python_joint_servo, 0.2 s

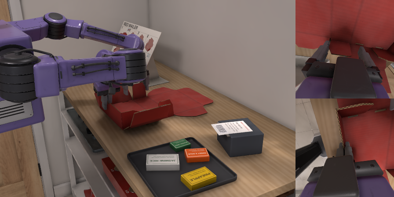R joints 85 6 78 85 -71 -73 15, 447 125 47, 2 26 -96, 100 -8 0, 7. L joints 93 24 65 59 -50 -85 -38, 635 199 49, 0 0 -100, -100 7 0, 94. Torso joints 797. Base. Camera -72 -1025 596, 49 78 -39, 84 -54 -3
right.servo_j([1.492, 0.098, 1.364, 1.486, -1.248, -1.279, 0.254])
right.gripper.move(0.007)
left.servo_j([1.628, 0.422, 1.132, 1.022, -0.874, -1.477, -0.670])
left.gripper.move(0.094)
torso.move(0.797)
base.move(0.000, 0.000, 0.000)

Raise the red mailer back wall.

right.servo_j([1.487, 0.094, 1.362, 1.474, -1.246, -1.279, 0.247])
right.gripper.move(0.006)
left.servo_j([1.661, 0.454, 1.123, 1.092, -0.868, -1.485, -0.637])
